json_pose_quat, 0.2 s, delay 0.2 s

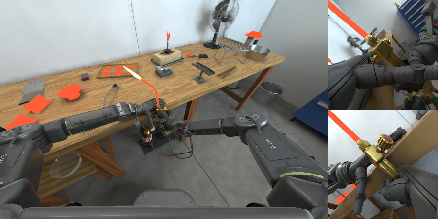R 487 70 736, -32 95 5, 95 32 7, 0, tips 19 54 91, 17 37 54, 5 33 53, -8 31 50, -18 29 46. L 544 59 740, 26 -33 -91, -59 69 -41, 81, tips 89 15 58, 30 -123 78, 4 -129 86, -15 -122 82, -33 -103 72. Base. Head 0 49. Camera 132 0 1240, 66 0 -75, 0 -100 0
{"right": {"position": [0.487, 0.070, 0.736], "rotation": [0.572, -0.382, -0.576, -0.442], "gripper": 0.000, "thumb": [0.019, 0.054, 0.091], "index": [0.017, 0.037, 0.054], "middle": [0.005, 0.033, 0.053], "ring": [-0.008, 0.031, 0.050], "little": [-0.018, 0.029, 0.046]}, "left": {"position": [0.544, 0.059, 0.740], "rotation": [0.065, -0.338, 0.917, -0.202], "gripper": 0.081, "thumb": [0.089, 0.015, 0.058], "index": [0.030, -0.123, 0.078], "middle": [0.004, -0.129, 0.086], "ring": [-0.015, -0.122, 0.082], "little": [-0.033, -0.103, 0.072]}, "base": [0.000, 0.000, 0.000], "head": [0.001, 0.849]}

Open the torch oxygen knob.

{"right": {"position": [0.488, 0.070, 0.737], "rotation": [0.571, -0.383, -0.576, -0.442], "thumb": [0.020, 0.064, 0.083], "index": [0.017, 0.038, 0.052], "middle": [0.005, 0.034, 0.052], "ring": [-0.009, 0.034, 0.048], "little": [-0.017, 0.032, 0.044]}, "left": {"position": [0.543, 0.060, 0.749], "rotation": [0.072, -0.334, 0.918, -0.203], "index": [0.018, -0.118, 0.083], "ring": [-0.015, -0.123, 0.081], "little": [-0.033, -0.102, 0.072]}}
